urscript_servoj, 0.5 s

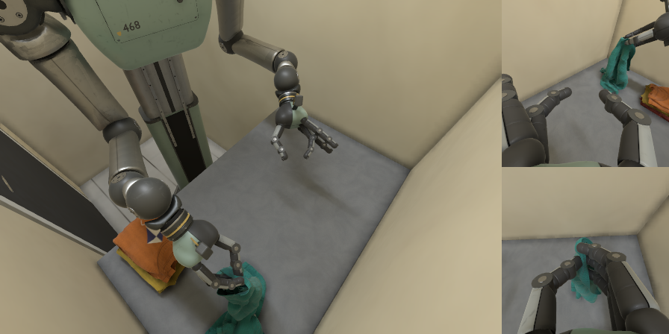R joints 2 -8 3 113 -29 -64 97, 616 -122 250, 73 27 -63, 32 -95 -3, 0, tips 0 -12 144, 23 -3 145, 0 5 149, -23 0 145. L joints -32 9 17 132 -45 -18 112, 446 183 264, 82 -47 -34, -50 -87 0, 42, tips 0 31 145, 23 -102 129, 0 -29 147, -23 -103 129. Torso joints 907. Base. Camera 721 -136 785, -48 30 -82, 55 83 -2
servoj([0.0275, -0.1385, 0.0557, 1.9696, -0.5051, -1.1128, 1.7008]) # right
rq_move(255) # right
set_thumb([0.000, -0.012, 0.144]) # right
set_index([0.023, -0.003, 0.145]) # right
set_middle([0.000, 0.005, 0.149]) # right
set_ring([-0.023, 0.000, 0.145]) # right
servoj([-0.5656, 0.1647, 0.2899, 2.3083, -0.7778, -0.3131, 1.9489]) # left
rq_move(170) # left
set_thumb([0.000, 0.031, 0.145]) # left
set_index([0.023, -0.102, 0.129]) # left
set_middle([0.000, -0.029, 0.147]) # left
set_ring([-0.023, -0.103, 0.129]) # left
set_torso([0.907])
set_base([0.000, 0.000, 0.0000])

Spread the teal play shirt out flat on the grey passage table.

servoj([0.0157, -0.1218, 0.0188, 2.0864, -0.5603, -1.0386, 1.7742]) # right
set_thumb([0.000, -0.008, 0.142]) # right
set_middle([0.000, -0.004, 0.145]) # right
servoj([-0.5654, 0.1646, 0.2896, 2.3088, -0.7779, -0.3139, 1.9492]) # left
set_thumb([0.000, 0.030, 0.145]) # left
set_middle([0.000, -0.029, 0.146]) # left
